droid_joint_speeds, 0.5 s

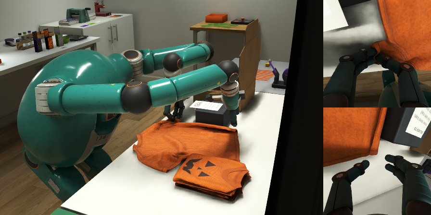R joints 130 30 -74 58 113 -73 -57, 604 133 861, -4 49 -87, -36 80 47, 34, tips 0 -26 145, 12 25 146, -12 26 146. L joints 111 73 -59 141 -78 95 -4, 348 154 799, 0 1 -100, -16 -99 -1, 0, tips 0 4 140, 12 -8 143, -12 -9 143. Torso joints 278. Base. Camera 996 -1056 1408, -46 80 -38, 87 49 -3

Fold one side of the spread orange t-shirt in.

[0.00, 0.00, 0.00, 0.00, 0.00, 0.00, 0.00, 0.73, 0.000, 0.000, 0.000, 0.000, 0.000, 0.000, 0.000, 0.000, 0.000, 0.01, -0.04, -0.01, -0.01, 0.00, 0.01, 0.03, 1.00, 0.000, -0.011, -0.004, 0.000, 0.012, -0.004, 0.000, 0.012, -0.004, 0.000, 0.000, 0.000, 0.000]
